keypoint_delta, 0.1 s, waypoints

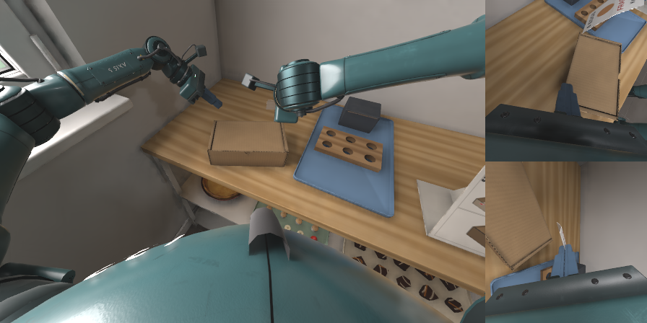R 107 260 430, 9 59 80, 6 -81 59, 0. L -81 324 518, 66 74 10, 6 8 -100, 0. Base. Head 6 50. Camera 1310, 0 77 64, 100 0 0

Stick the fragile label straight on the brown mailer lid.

R443523491487506498485506498 L500501500 B500500500 E503499
